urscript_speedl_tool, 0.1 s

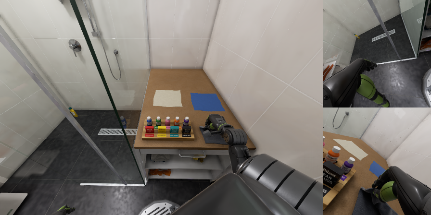R 283 517 421, 1 91 41, 0 -41 91, 0, tips 12 36 124, 22 50 126, 3 49 126, -13 47 122, -28 49 110. L -404 697 4, 7 99 -15, 45 -17 -88, 96, tips 15 12 123, 21 -106 124, 4 -106 125, -13 -107 122, -28 -104 102. Base. Head -27 42. Camera 1421, 0 67 74, 100 0 0

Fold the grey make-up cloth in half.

speedl(in_tool([0.004, -0.096, 0.018, -0.27, -0.01, -0.01]), a=5) # right
rq_move(255) # right
set_thumb([0.000, 0.000, 0.000]) # right
set_index([0.000, 0.000, 0.000]) # right
set_middle([0.000, 0.000, 0.000]) # right
set_ring([0.000, 0.000, 0.000]) # right
set_little([0.000, 0.000, 0.000]) # right
speedl(in_tool([0.000, 0.003, -0.001, 0.00, 0.00, 0.00]), a=5) # left
rq_move(0) # left
set_thumb([0.000, 0.000, 0.000]) # left
set_index([0.000, 0.000, 0.000]) # left
set_middle([0.000, 0.000, 0.000]) # left
set_ring([0.000, 0.000, 0.000]) # left
set_little([0.000, 0.000, 0.000]) # left
set_base([0.000, 0.000, 0.00])
set_head([0.00, 0.00])
